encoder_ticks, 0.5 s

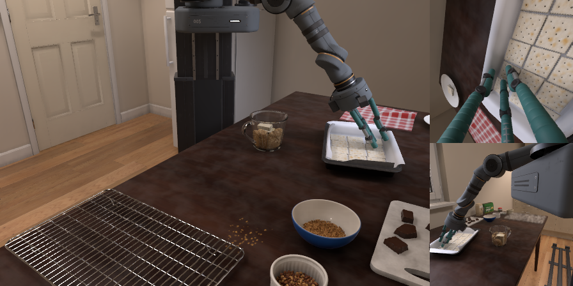R joints 14 -80 96 47 -124 -5 -26, 448 529 780, 17 54 -83, 66 -68 -31, 31. Torso joints 879. Base. Camera 1437 -17 1216, -91 4 -40, 4 100 0
2211,1139,3141,2586,642,1986,1750,31,879,0,0,2048

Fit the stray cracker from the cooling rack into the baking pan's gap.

2165,1118,3110,2675,624,2106,1729,31,879,0,0,2048
